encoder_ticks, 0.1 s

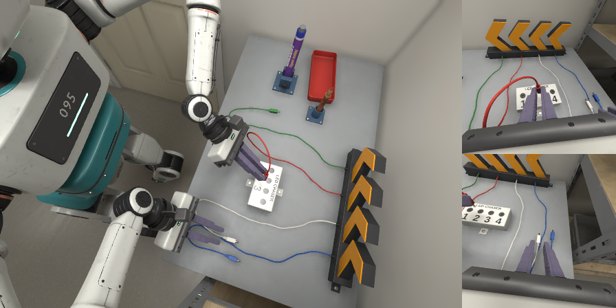R joints 101 37 -124 135 -143 81 119, 445 -169 60, 63 -9 -77, -14 -99 0, 22. L joints 109 21 -126 116 -146 51 -62, 541 12 105, 69 -30 -66, -22 -95 20, 11. Torso joints 311. Camera 498 -187 749, -7 35 -93, 98 17 -1
3193,2470,635,3590,423,2969,3405,22,3286,2292,615,3369,382,2625,1346,11,311

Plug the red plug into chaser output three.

3193,2470,635,3589,423,2968,3405,22,3268,2258,604,3334,346,2610,1210,0,311
